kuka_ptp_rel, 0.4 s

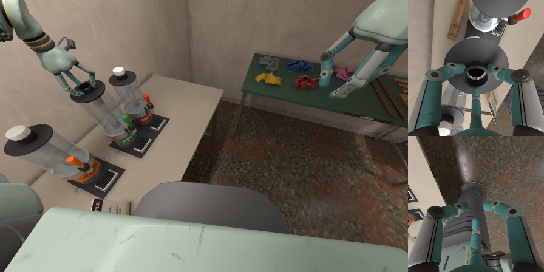R joints 126 50 -87 109 -112 142 -25, 382 -250 1353, 0 0 -100, -82 -58 0, 32, tips 0 -24 147, 21 12 146, -21 12 146. L joints 109 64 -97 71 -124 117 -91, 521 527 1203, 11 -3 -99, 52 -85 8, 44, tips 0 31 146, 26 -15 146, -26 -14 146. Torso joints 501. Base. Camera 97 10 1527, 58 6 -81, 10 -100 0

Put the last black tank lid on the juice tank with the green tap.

R: PTP_REL {A1 0.04, A2 0.01, A3 0.12, A4 0.17, A5 0.07, A6 0.05, A7 0.17}
R: GRIP(31.9)
L: PTP_REL {A1 -0.46, A2 -0.05, A3 0.35, A4 -0.12, A5 0.34, A6 -0.79, A7 0.37}
L: GRIP(29.4)
